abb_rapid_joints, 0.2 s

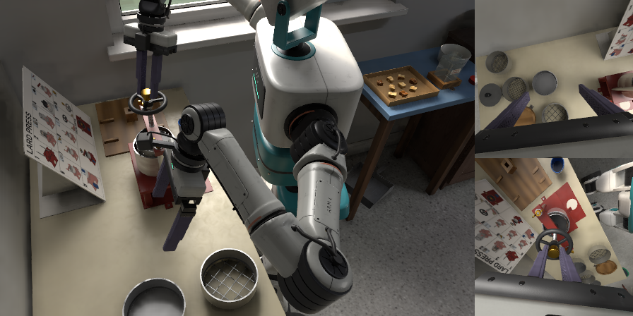R joints 116 40 -92 110 -69 80 -170, 428 -84 341, 15 27 -95, -87 49 0, 29. L joints 117 76 -89 136 -85 98 71, 369 309 312, 34 7 -94, 21 -98 0, 128. Torso joints 375. Base. Camera 284 798 997, -8 -69 -72, -100 8 4
T_ROB_R: MoveAbsJ [116.1,40.5,-91.7,109.9,-69.0,79.7,-170.0], vmax, fine, tool0;
T_ROB_R: g_MoveTo 28.5;
T_ROB_L: MoveAbsJ [117.5,76.5,-89.4,135.6,-84.9,97.8,70.5], vmax, fine, tool0;
T_ROB_L: g_MoveTo 128.0;
Set_torso [375.1];
Set_base [0.0,0.0,0.0];

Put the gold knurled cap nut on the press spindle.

T_ROB_R: MoveAbsJ [115.8,40.6,-91.8,110.1,-69.4,79.4,-169.9], vmax, fine, tool0;
T_ROB_R: g_MoveTo 15.3;
T_ROB_L: MoveAbsJ [117.5,76.4,-89.5,135.6,-85.0,97.8,70.5], vmax, fine, tool0;
